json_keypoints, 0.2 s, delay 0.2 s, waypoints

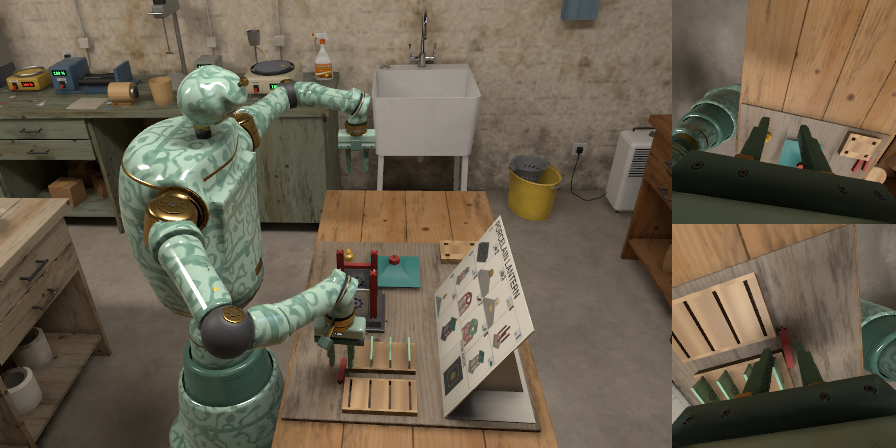R 412 -252 886, -1 -1 -100, -100 0 1, 32. L 375 387 1067, 0 1 -100, 100 7 0, 40. Base. Camera 581 -1159 1839, -15 83 -53, 99 15 -4
{"right": {"points": [412.5, -250.6, 1005.7, 437.5, -251.4, 885.5, 385.8, -251.7, 885.9]}, "left": {"points": [374.5, 386.9, 1187.3, 404.6, 389.5, 1067.3, 344.5, 385.5, 1067.3]}, "base": [0.0, 0.0, 0.000]}

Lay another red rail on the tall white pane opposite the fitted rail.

{"right": {"points": [412.3, -249.8, 992.3, 437.9, -250.5, 872.3, 386.1, -250.5, 872.4]}, "left": {"points": [374.5, 387.0, 1187.2, 404.6, 389.6, 1067.2, 344.4, 385.7, 1067.2]}, "base": [0.4, 0.0, 0.000]}
